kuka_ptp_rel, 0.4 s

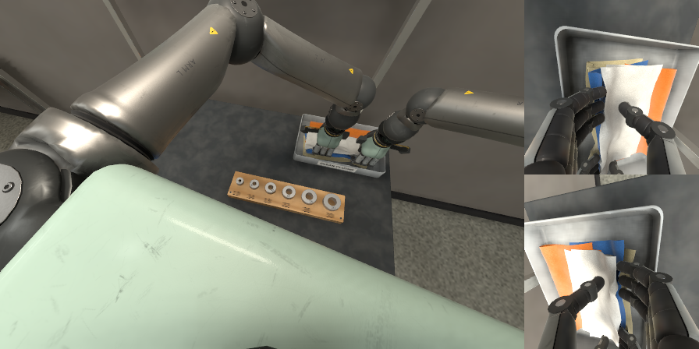R joints 97 28 -123 93 -52 -7 -35, 608 -161 51, 25 4 -97, -96 -15 -25, 20, tips 0 -20 145, 23 16 147, 0 18 147, -23 17 147. L joints 94 0 -119 78 -62 -6 -1, 591 -18 53, 26 5 -96, 95 14 27, 20, tips 0 19 145, 23 -16 146, 0 -18 147, -23 -17 147. Torso joints 803. Base. Camera 114 23 659, 41 18 -90, 39 -92 0

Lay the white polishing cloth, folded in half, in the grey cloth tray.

R: PTP_REL {A1 1.62, A2 0.56, A3 0.74, A4 0.98, A5 -1.51, A6 0.93, A7 0.40}
R: GRIP(17.9)
R: SET_thumb({thumb_x 0.0, thumb_y 1.2, thumb_z 0.3})
R: SET_middle({middle_x 0.0, middle_y -1.1, middle_z 0.3})
L: PTP_REL {A1 1.50, A2 0.53, A3 1.01, A4 1.06, A5 -1.22, A6 0.81, A7 0.28}
L: GRIP(17.9)
L: SET_thumb({thumb_x 0.0, thumb_y -1.0, thumb_z -0.2})
L: SET_middle({middle_x 0.0, middle_y 1.0, middle_z -0.5})
